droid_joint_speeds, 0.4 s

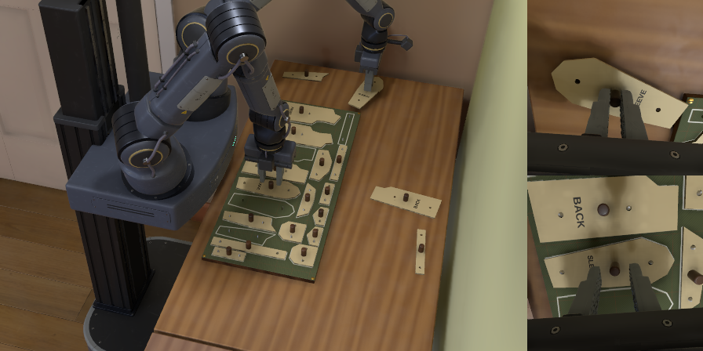R joints -27 43 4 130 -45 20 -15, 294 -19 49, 0 13 -99, 100 0 0, 30. L joints 0 46 -43 92 18 41 -43, 456 421 42, 0 0 -100, -1 -100 0, 11. Torso joints 528. Base. Camera 612 -1298 1294, -19 71 -68, 97 26 0

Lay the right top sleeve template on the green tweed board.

[0.28, -0.37, 0.09, 0.12, 0.17, 0.21, -0.16, 0.73, -0.48, -0.28, -0.04, 0.48, -0.25, -0.13, 0.00, 1.00, 0.000, 0.000, 0.000, 0.000]
